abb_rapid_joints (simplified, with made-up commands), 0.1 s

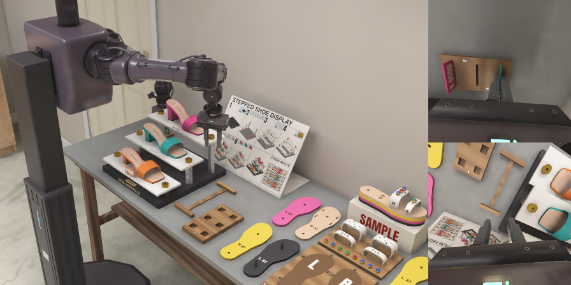R joints 103 69 -121 113 -71 -3 101, 406 -328 219, 0 0 -100, -51 86 0, 36. L joints 74 13 -123 45 -52 13 41, 576 190 36, 0 0 -100, 100 0 0, 2. Torso joints 879. Base. Camera -712 -1515 1106, 61 64 -48, 73 -69 1
T_ROB_R: MoveAbsJ [103.4,69.0,-121.1,112.9,-70.8,-2.9,101.3], v10, fine, tool0;
T_ROB_R: g_MoveTo 35.6;
T_ROB_L: MoveAbsJ [74.0,13.5,-123.4,44.7,-51.7,12.8,40.7], v10, fine, tool0;
T_ROB_L: g_MoveTo 1.9;
Set_torso [878.5];
Set_base [0.0,0.0,0.0];

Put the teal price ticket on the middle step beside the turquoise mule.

T_ROB_R: MoveAbsJ [103.4,69.0,-121.1,113.0,-70.8,-2.9,101.3], v10, fine, tool0;
T_ROB_L: MoveAbsJ [76.2,15.6,-122.3,49.0,-53.2,11.5,41.5], v200, fine, tool0;
T_ROB_L: g_MoveTo 0.0;
Set_base [0.1,0.0,0.0];
